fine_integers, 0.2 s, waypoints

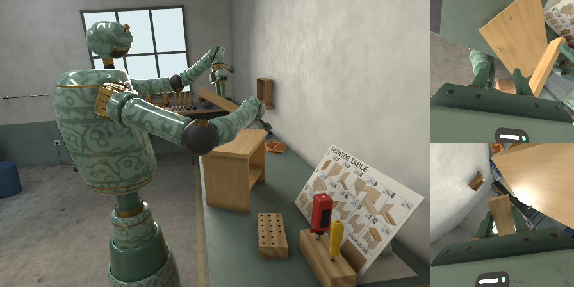R 556 -133 1203, 38 86 -34, -59 -5 -81, 39. L 509 56 1273, -4 -26 -97, 0 -97 26, 50. Base. Camera 73 -1051 1443, 31 89 -32, 93 -35 -7
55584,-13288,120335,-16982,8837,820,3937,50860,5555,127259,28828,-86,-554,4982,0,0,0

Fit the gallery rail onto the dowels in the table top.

57552,-7674,121620,-16824,6390,37,20,51306,6236,129623,30367,-2764,-156,4982,3,3,-2
